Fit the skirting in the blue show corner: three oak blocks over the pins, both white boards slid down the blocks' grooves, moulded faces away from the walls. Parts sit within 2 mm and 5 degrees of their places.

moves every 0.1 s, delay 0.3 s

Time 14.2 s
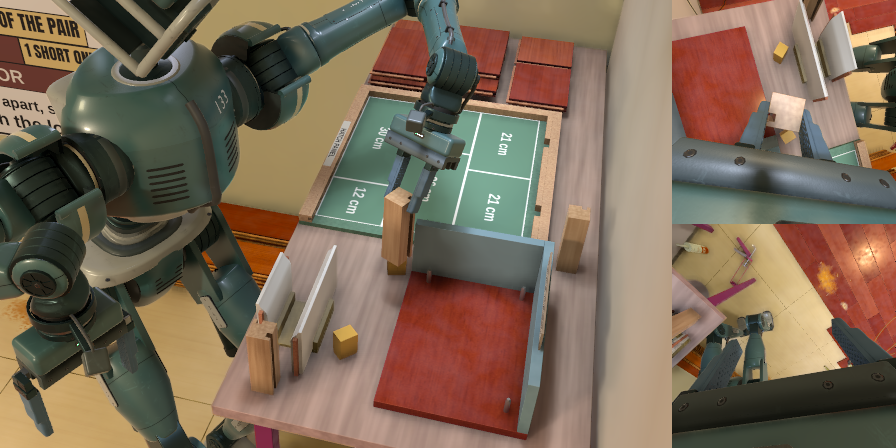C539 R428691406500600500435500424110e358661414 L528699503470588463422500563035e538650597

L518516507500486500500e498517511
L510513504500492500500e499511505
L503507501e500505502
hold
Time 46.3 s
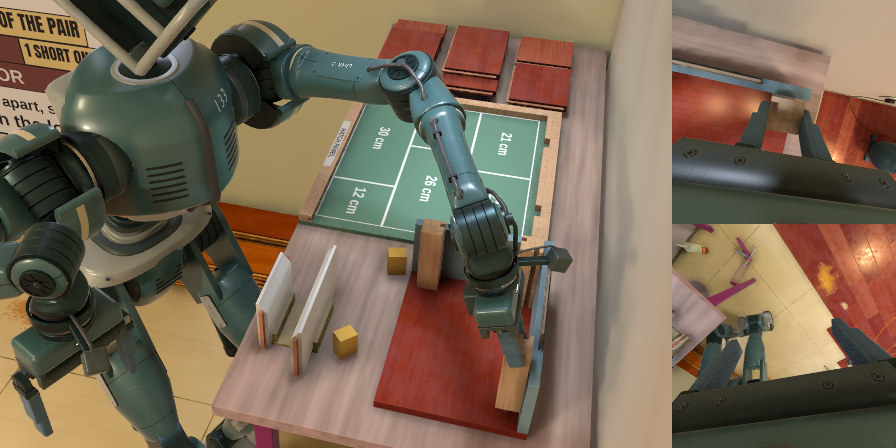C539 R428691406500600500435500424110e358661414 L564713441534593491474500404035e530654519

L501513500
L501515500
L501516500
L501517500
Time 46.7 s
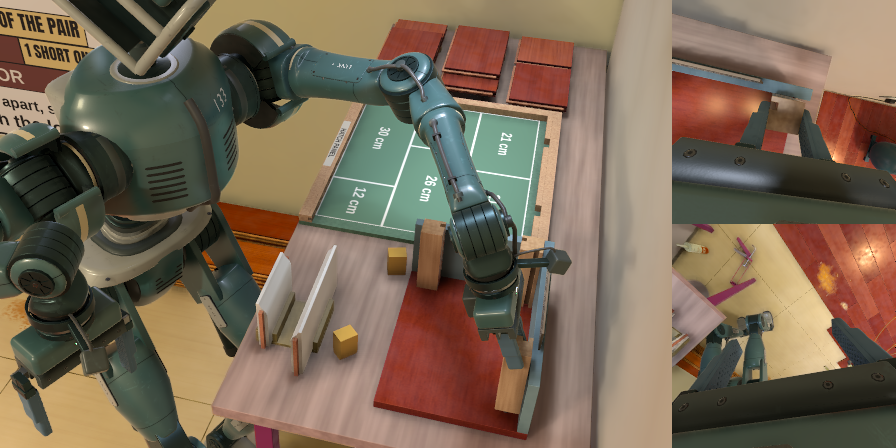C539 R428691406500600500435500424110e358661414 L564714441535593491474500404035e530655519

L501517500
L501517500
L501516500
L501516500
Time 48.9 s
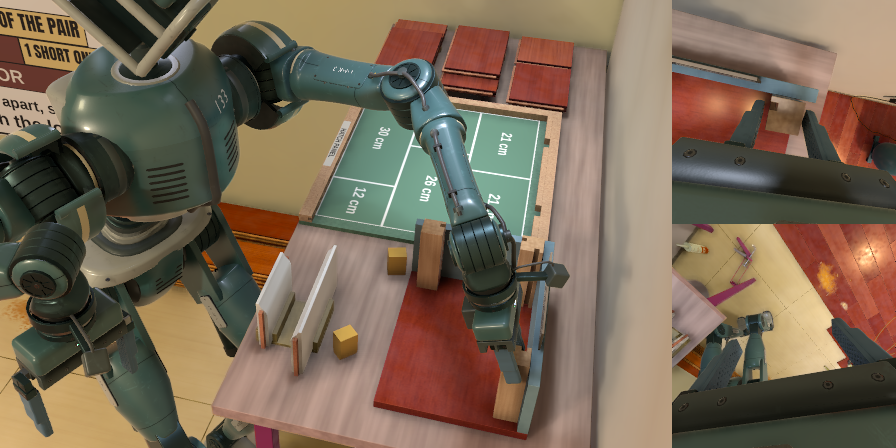C539 R428691406500600500435500424110e358661414 L564719441534594491474501404048e530657519

L498482502500502500500
L490477507500508502500
L480479514501515504500
L470489523502521504500e515481534
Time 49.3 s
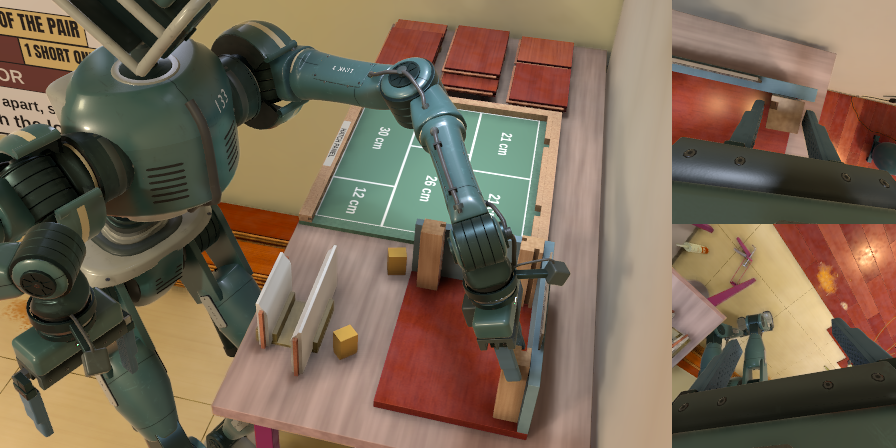C539 R428691406500600500435500424110e358661414 L564717441534594491473501404048e530657519

L461499530502525505497e517485540
L456505534503528506500e516491539
L454505535505530506500
L455505534506531505500
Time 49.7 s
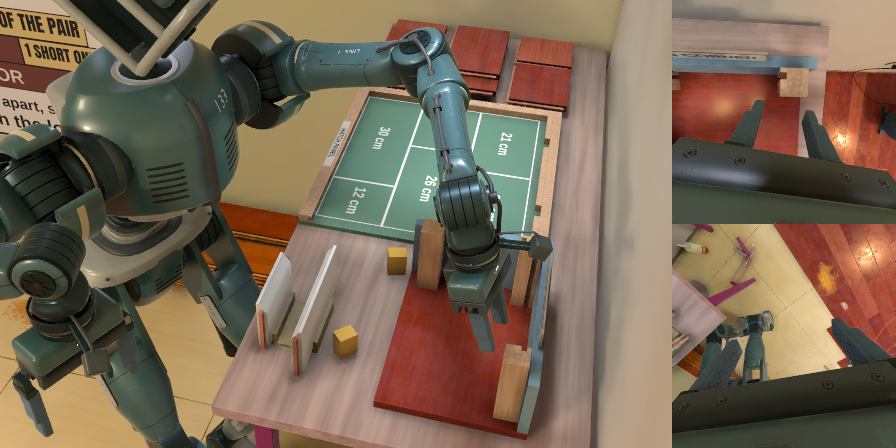C539 R428691406500600500435500424110e358661414 L554710448527595486451501413048e534649529

L456506534506531505500
L456506534506531504500e506501522
L456506535507532504500e504499518
L457505535508532503500
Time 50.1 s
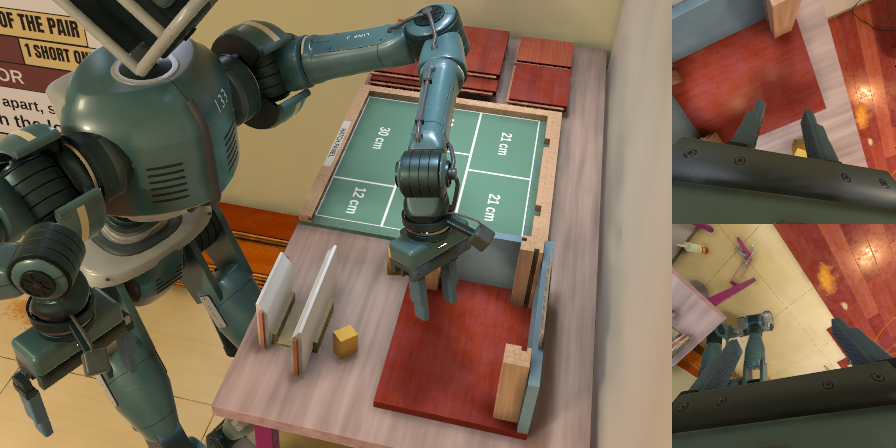C539 R428691406500600500435500424110e358661414 L536712463513598483419501442045e540647544

L457505536508531502497
L457506536507528501500
L459505534506525500500e499497503
L464504530505521500500e498495500
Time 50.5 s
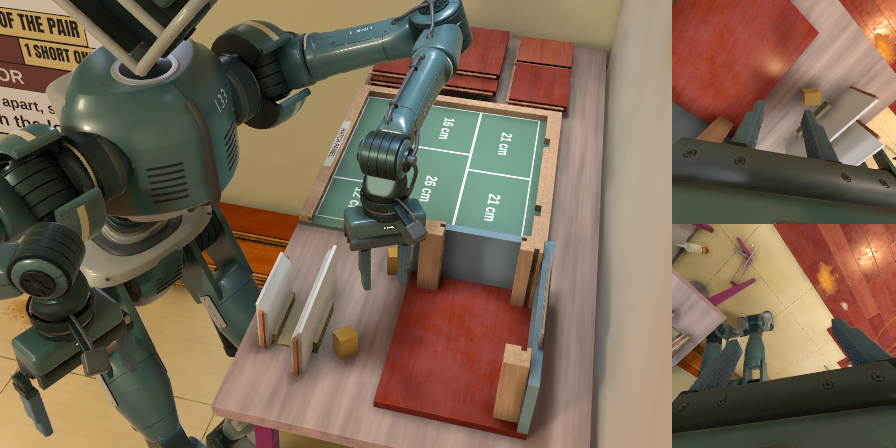C539 R428691406500600500435500424110e358661414 L517714478502599490401501485045e543647552

L470503525504516500500e498496498
L479503518503510500500e499498497
L486503512502506500500e499498497
L493501506501503500500
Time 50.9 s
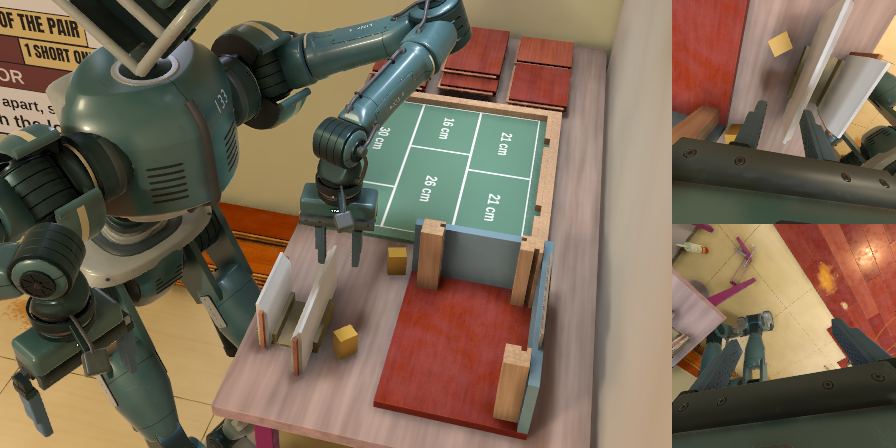C539 R428691406500600500435500424110e358661414 L501716491500600497402501519042e543646554

hold
L500500500
hold
L500501500
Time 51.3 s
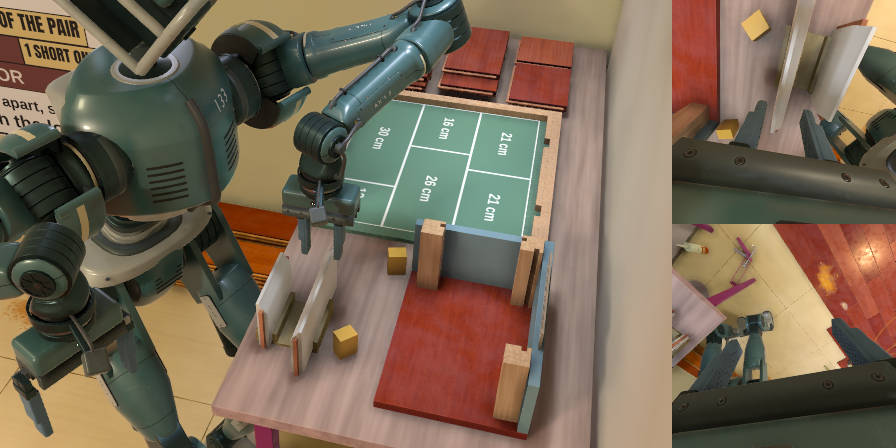C539 R428691406500600500435500424110e358661414 L496717496501600499404501527042e542645553

L500507499501500501500
L500514498
L500518499
L500519499500500500497
L500520500
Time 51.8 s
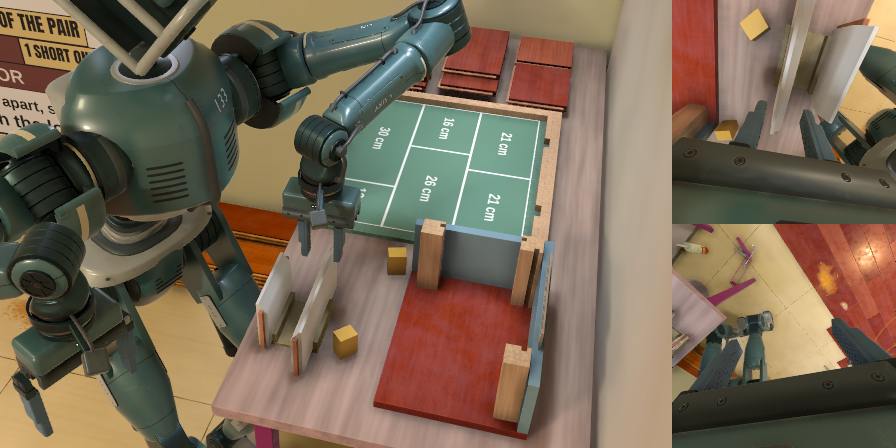C539 R428691406500600500435500424110e358661414 L496718496500600500404500527042e542646553

L500519500
L500516500
L500513500
L500507500
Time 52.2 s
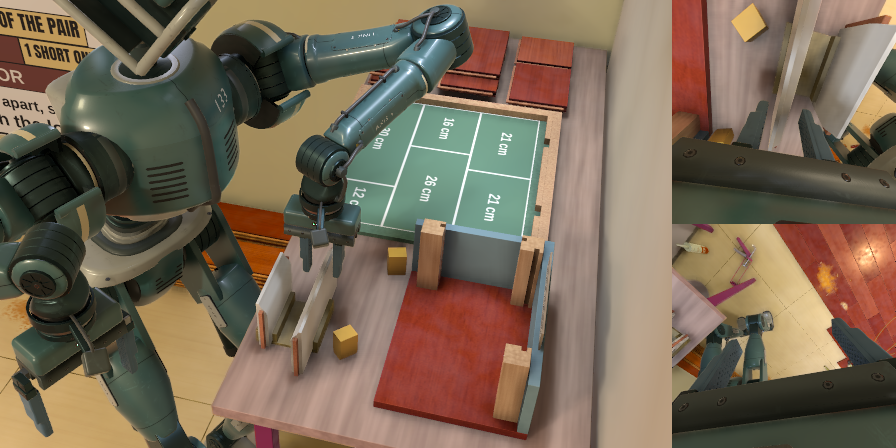C539 R428691406500600500435500424110e358661414 L496727495500600501404499527039e543650550

hold
hold
L500500500500500500461
hold
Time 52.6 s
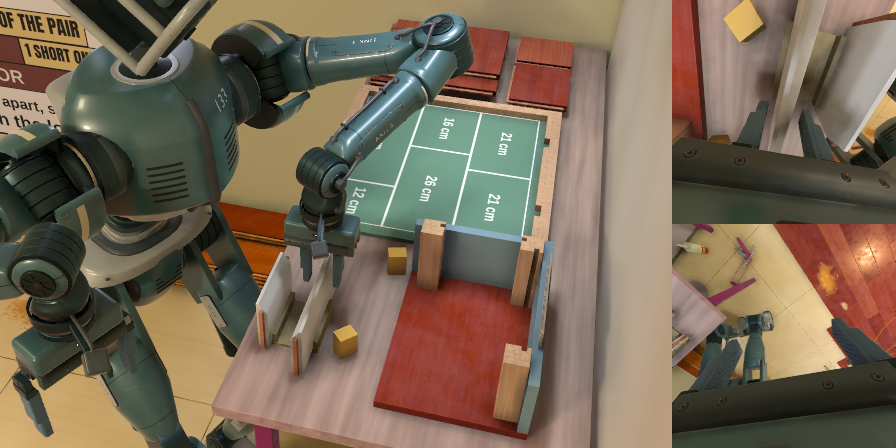C539 R428691406500600500435500424110e358661414 L496731495500600501404500527039e544653549

hold
hold
hold
hold
hold
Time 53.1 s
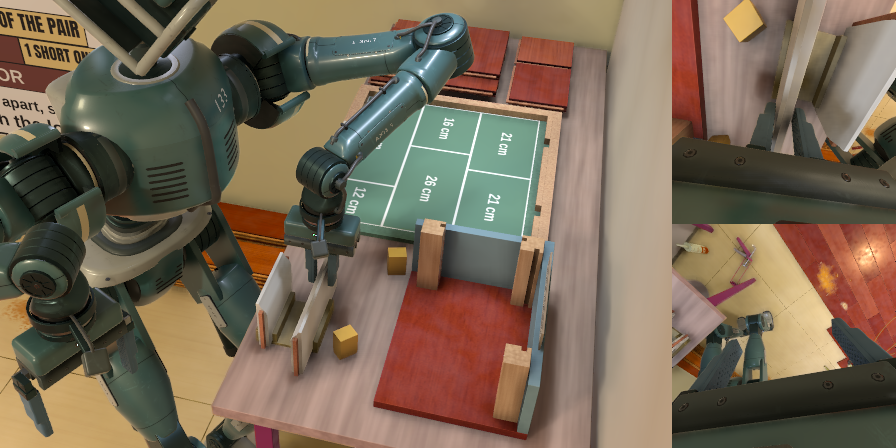C539 R428691406500600500435500424110e358661414 L496731495500600500404500527018e544653549

hold
L500491500
L501481500e497487506
L507468498
L514460497
L526458495
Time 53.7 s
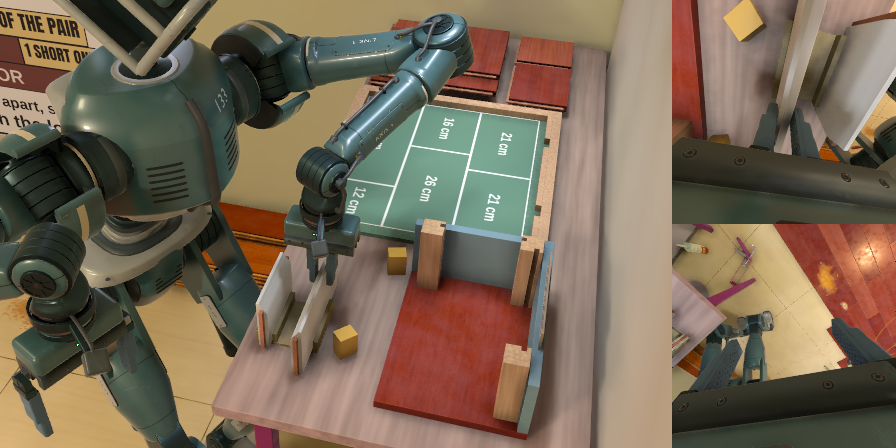C539 R428691406500600500435500424110e358661414 L496730496500600501404499527017e544653549

L535461493
L539462493
L539463493e498491515
L539462492e497491511
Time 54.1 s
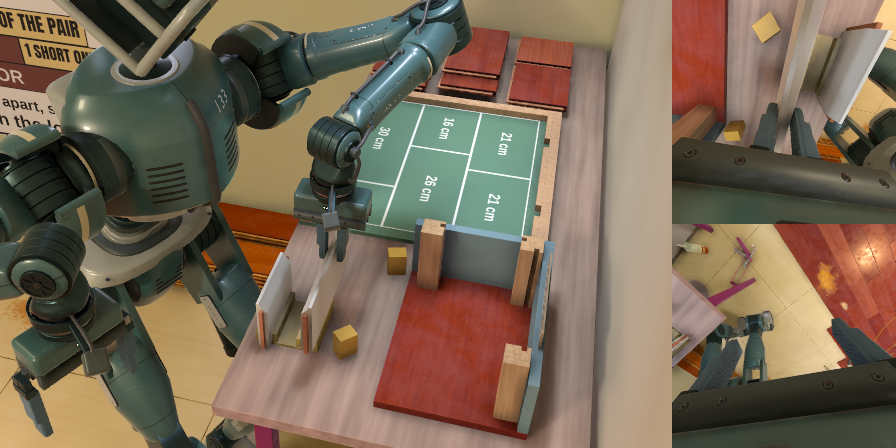C539 R428691406500600500435500424110e358661414 L502715494500600501404499527017e543646556

L539463492e497492507
L541466492e498495503
L544470492e498496499
L548479491e499499495
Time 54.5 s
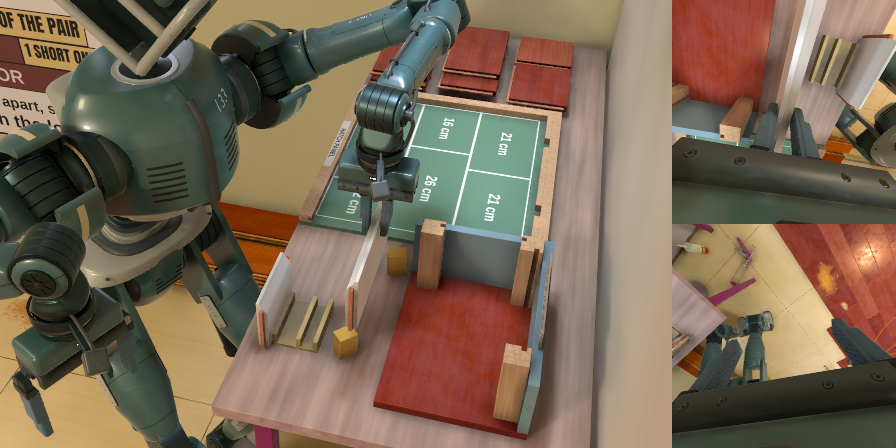C539 R428691406500600500435500424110e358661414 L519699491499600501404499527017e542643562

L551489490e501503492
L552501490e502507489
L552508490499500500500e503510486
L552512490e502511483
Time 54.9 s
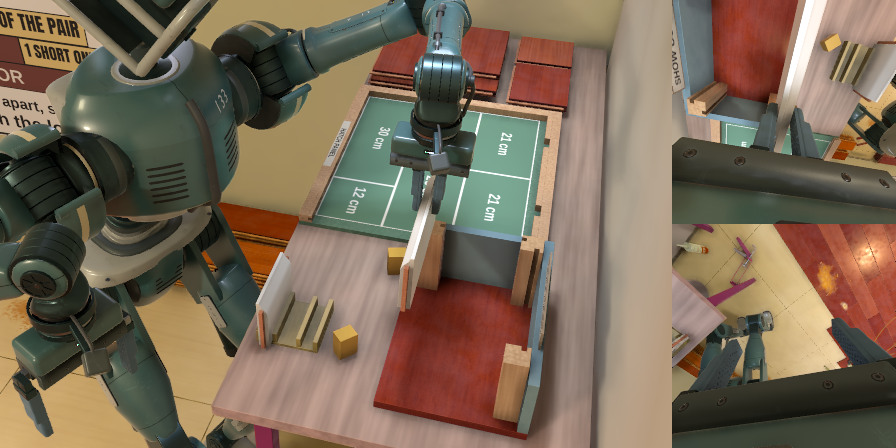C539 R428691406500600500435500424110e358661414 L537687488499600501404499527017e542642562

L550513491e501510480
L544513492e500510479
L536511493
L523510495
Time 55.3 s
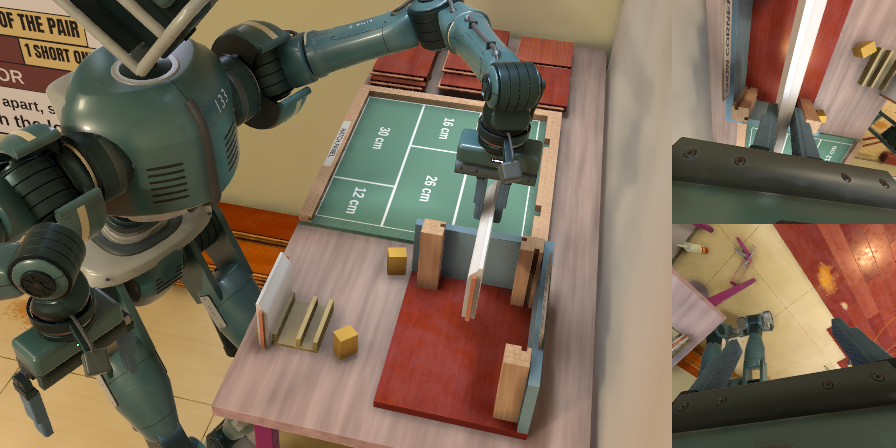C539 R428691406500600500435500424110e358661414 L559689484498600501404498527017e543645555

L512510497
L505506498
L502502499
hold
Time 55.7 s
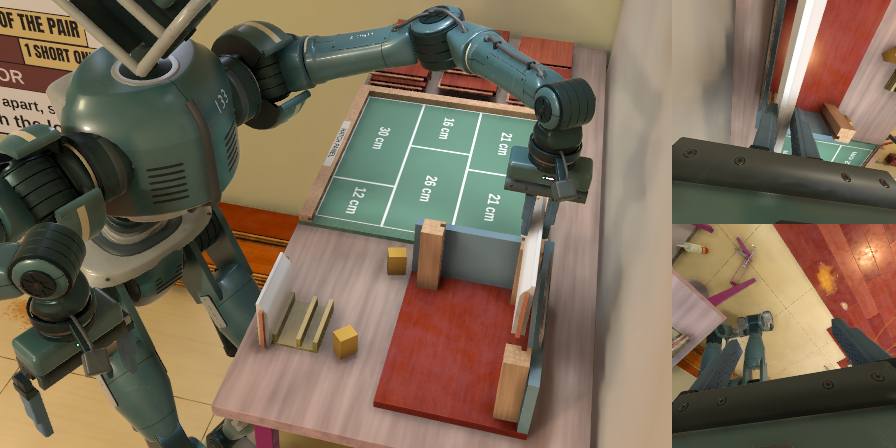C539 R428691406500600500435500424110e358661414 L574694481498600501404498527017e542649547

hold
hold
L500501499
L501503499
L502504499
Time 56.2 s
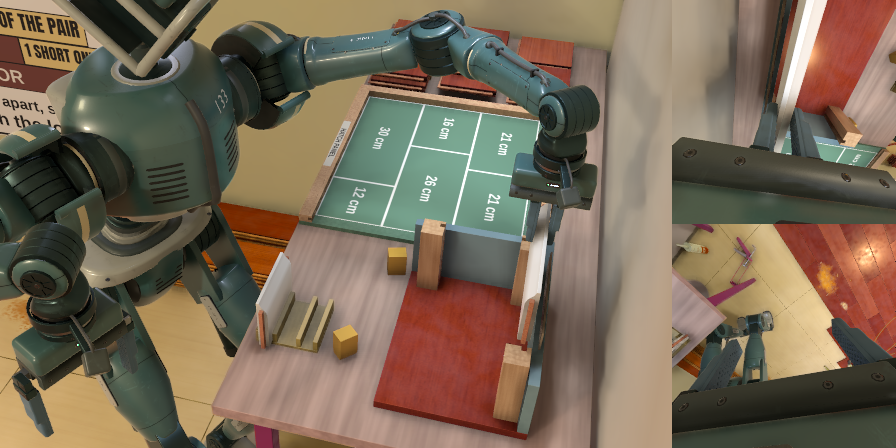C539 R428691406500600500435500424110e358661414 L576696481499600501404499527017e542651547

L501504499
L500505499
L500505500
L500505500
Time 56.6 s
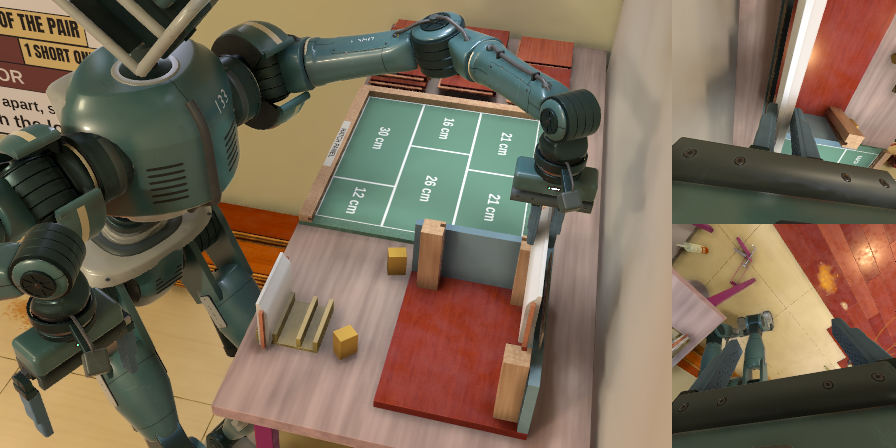C539 R428691406500600500435500424110e358661414 L576697480499600501404499527017e543651546

L500504500
L500504500
L500503500
L500502500
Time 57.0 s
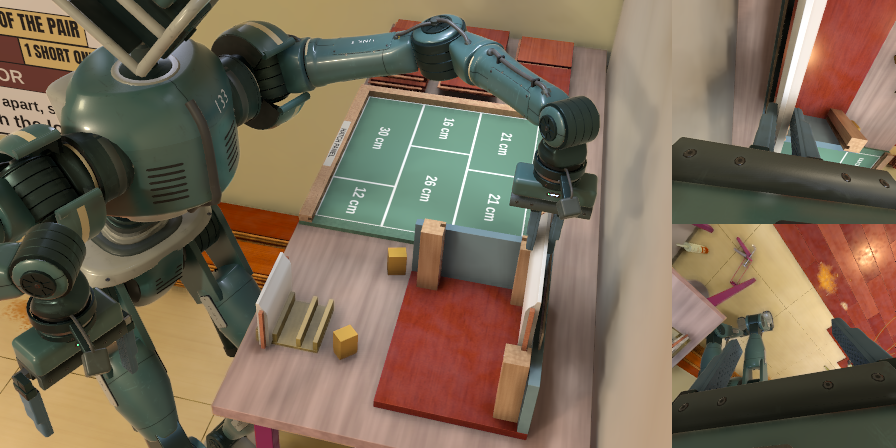C539 R428691406500600500435500424110e358661414 L576700480499600501404499527017e543652546

hold
hold
hold
L502504500
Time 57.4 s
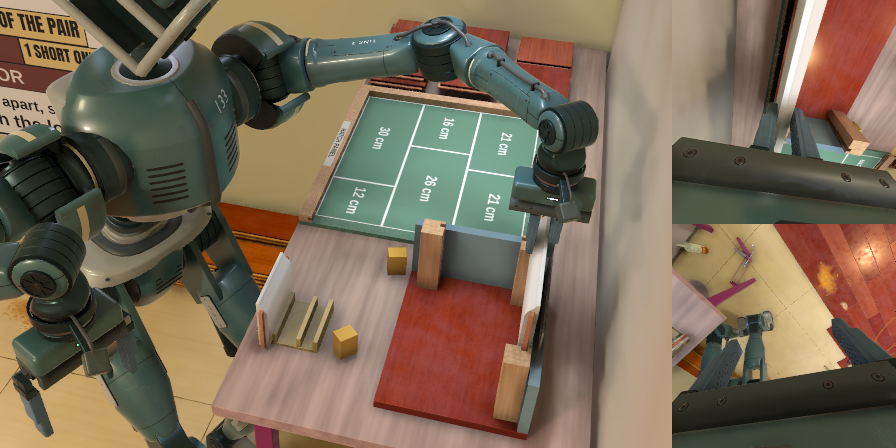C539 R428691406500600500435500424110e358661414 L576701480499600501404499527017e543653547

L503509500
L504511499500500499500
L505510499
L506510499
L508509498
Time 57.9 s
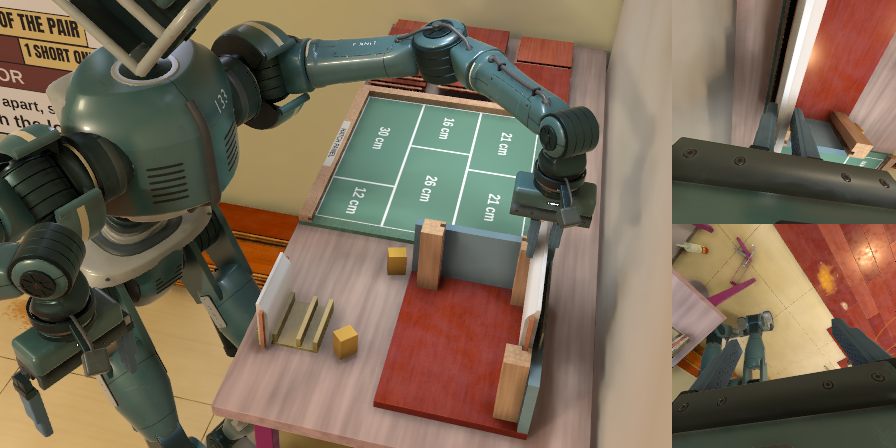C539 R428691406500600500435500424110e358661414 L577704480499600501404498527017e544654546

L508507498
L509505498498500497510
L511505498498500497505
L508504498499500498504
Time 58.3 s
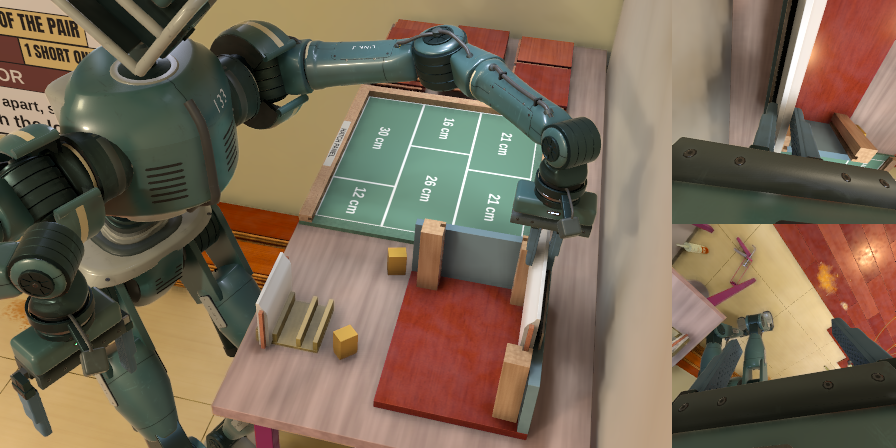C539 R428691406500600500435500424110e358661414 L577707480497600502404496527017e544657545

L509502498
L511502497499500497509
L509504498
L507506498499500498504
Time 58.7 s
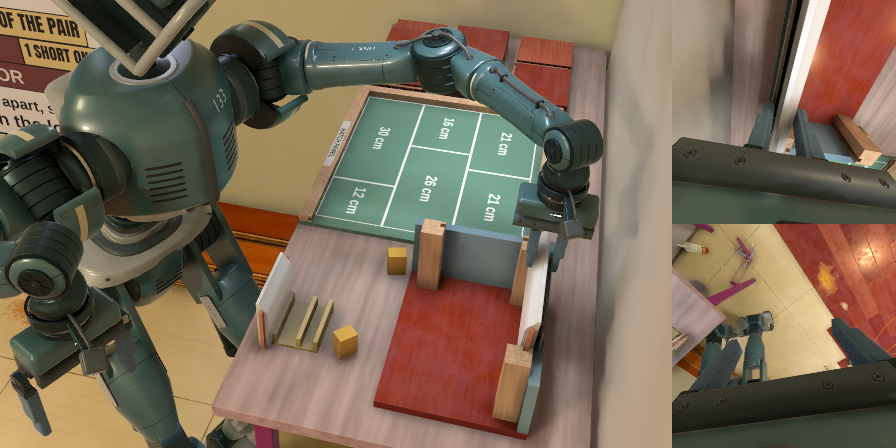C539 R428691406500600500435500424110e358661414 L579708480497600502404497527029e544657544

L507509498
L505511499e501500500
L505514500
L505517500
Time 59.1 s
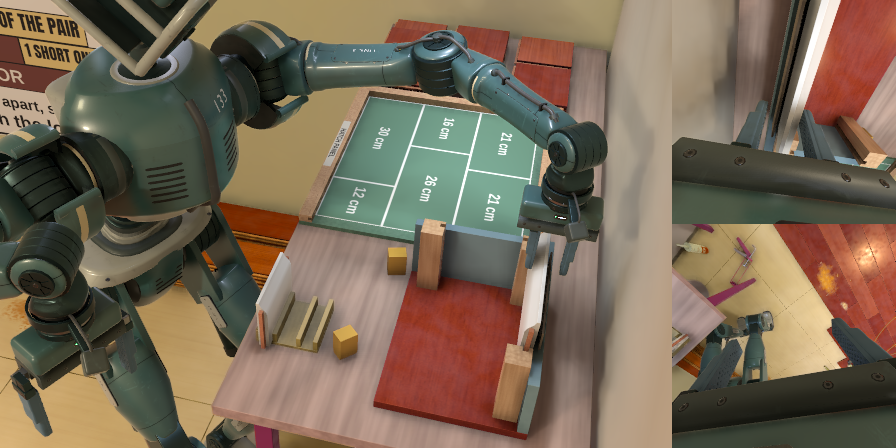C539 R428691406500600500435500424110e358661414 L580709479497600501404497527040e544658543

L505519500
L504519500500499498500
L505520500
L504520500
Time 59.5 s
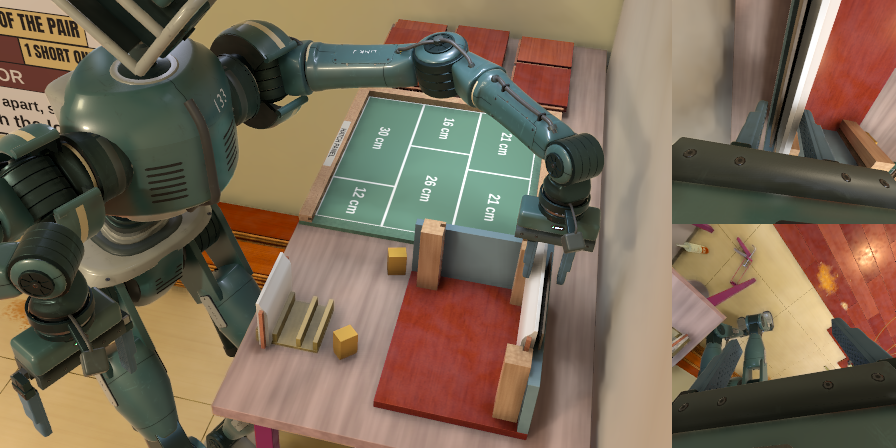C539 R428691406500600500435500424110e358661414 L580714479498600501404497527040e544659544

L504518500
L504517500
L504516500
L504515500
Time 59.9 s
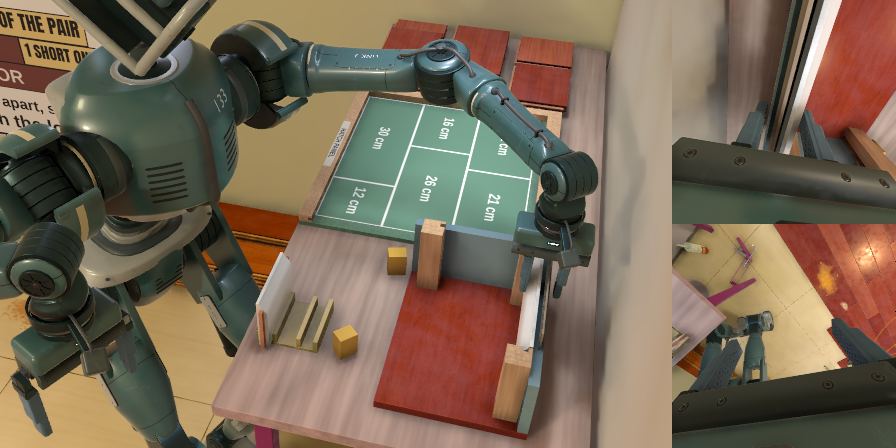C539 R428691406500600500435500424110e358661414 L580722479498600501404498527039e545662544

L504513500
L504509500499500498503
L501505501
L499501501500500499500
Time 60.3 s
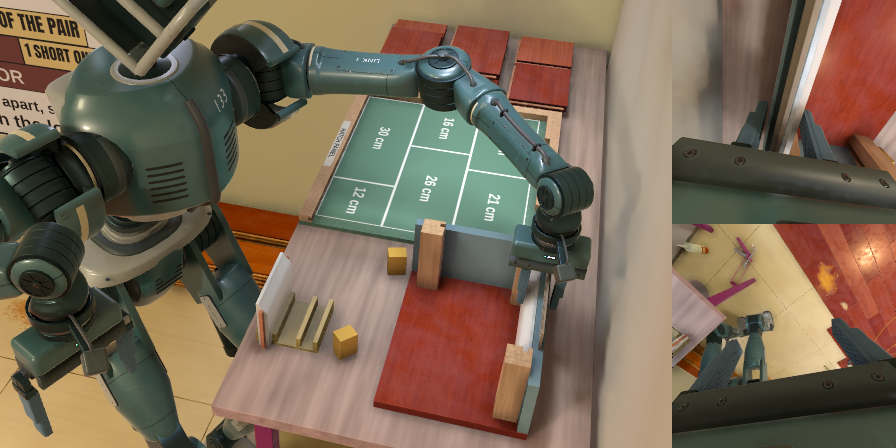C539 R428691406500600500435500424110e358661414 L580728479498600501404498527039e545666544

L497500501
hold
hold
hold
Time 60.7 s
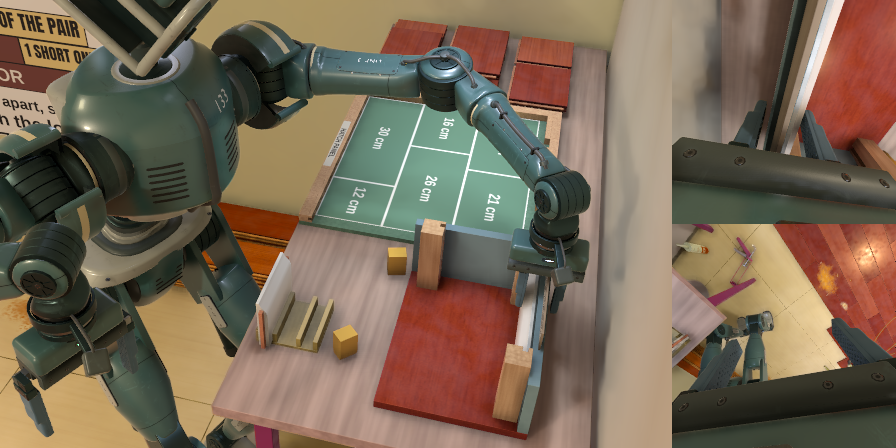C539 R428691406500600500435500424110e358661414 L580729480500600501404499527042e546666546

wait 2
L500491500
L500481500e498488501
L500471500e498484499
L499465500e497483500
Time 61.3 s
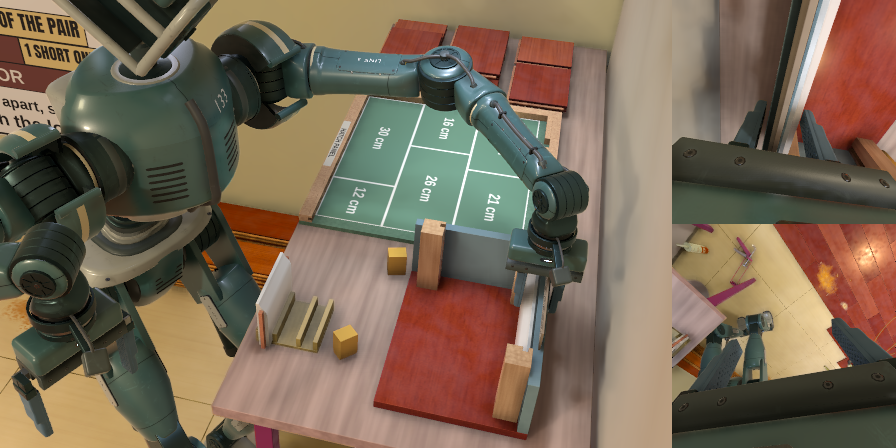C539 R428691406500600500435500424110e358661414 L579729480500600501404499527042e546666546

L497461500e497482500
L493461500
L475472502
L457486505
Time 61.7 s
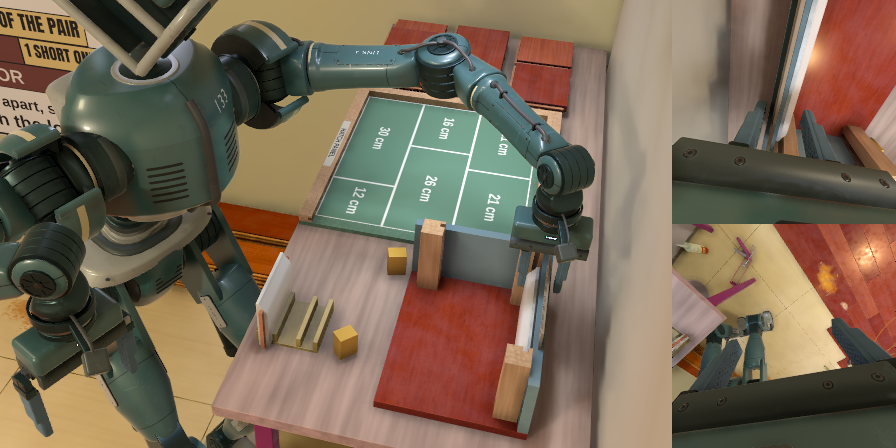C539 R428691406500600500435500424110e358661414 L579714480500600501404499527042e545658546

L447493506e501489525
L446496506e500490520
L445497506e499491515
L445497506e499492511
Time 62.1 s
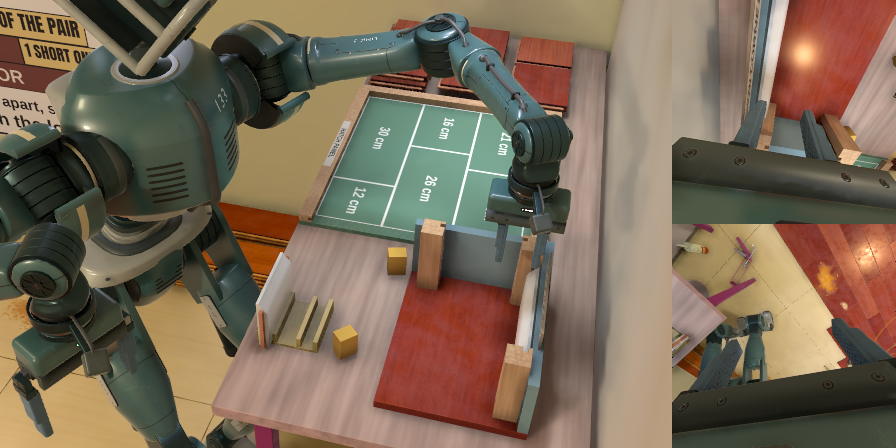C539 R428691406500600500435500424110e358661414 L566706481500600501404500527042e545654551

L445498506e498492507
L444499506e498493503
L445502505e497492499
L445505505
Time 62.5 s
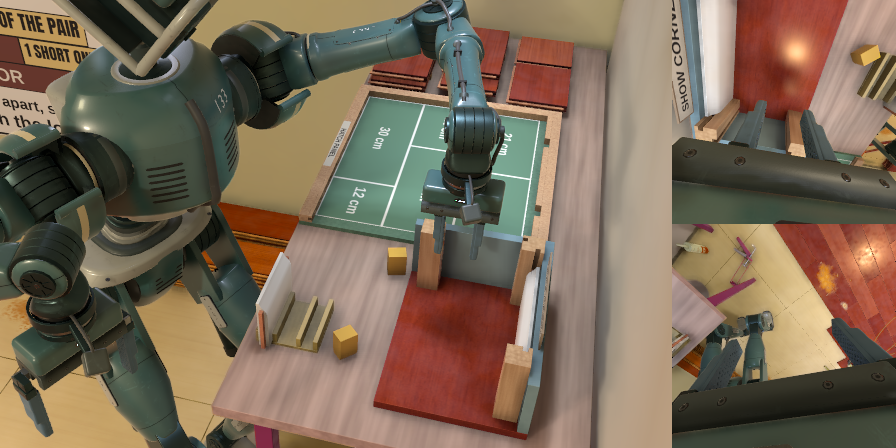C539 R428691406500600500435500424110e358661414 L544704483501600501404500527042e545650558

L446509506
L446512505
L447513505
L447514505e494493479
